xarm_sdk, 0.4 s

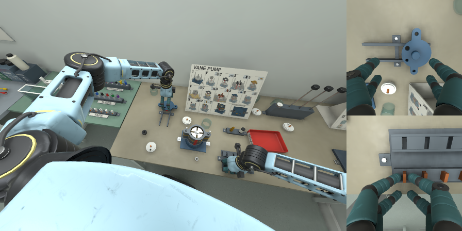R 312 -202 809, 0 0 -100, 20 -98 0, 11, tips 19 -13 131, 19 14 131, -19 13 131, -19 -13 131. L 543 232 883, 0 0 -100, 98 20 0, 88, tips 18 52 131, 19 -52 131, -19 -53 131, -19 52 131. Base. Head 21 57. Camera 118 26 1445, 51 20 -84, 37 -93 0
right.set_servo_cartesian([311.8, -201.8, 808.6, 180.0, -0.1, 11.8])
right.set_gripper_position(83)
right.move_thumb(18.8, -13.0, 130.8)
right.move_index(18.6, 14.1, 130.9)
right.move_middle(-18.6, 13.0, 131.2)
right.move_ring(-18.6, -12.8, 131.0)
left.set_servo_cartesian([542.8, 232.1, 883.0, 180.0, 0.2, 101.6])
left.set_gripper_position(668)
left.move_thumb(18.2, 52.0, 130.7)
left.move_index(18.6, -52.1, 131.2)
left.move_middle(-18.6, -52.7, 131.0)
left.move_ring(-18.6, 52.1, 131.0)
base.move(0.0, 0.0, 0.0)
head.move(21.5, 56.8)

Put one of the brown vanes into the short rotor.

right.set_servo_cartesian([311.1, -201.9, 805.3, 180.2, 0.3, 11.9])
right.set_gripper_position(0)
right.move_thumb(18.7, -8.0, 130.8)
right.move_index(18.6, 9.1, 130.8)
right.move_middle(-18.6, 5.6, 131.2)
right.move_ring(-18.6, -6.5, 131.0)
left.set_servo_cartesian([543.1, 231.9, 883.0, 180.0, 0.2, 101.6])
left.move_index(18.6, -52.0, 131.3)
left.move_middle(-18.6, -52.3, 131.0)
left.move_ring(-18.6, 51.8, 131.0)
base.move(0.2, -0.1, 0.0)
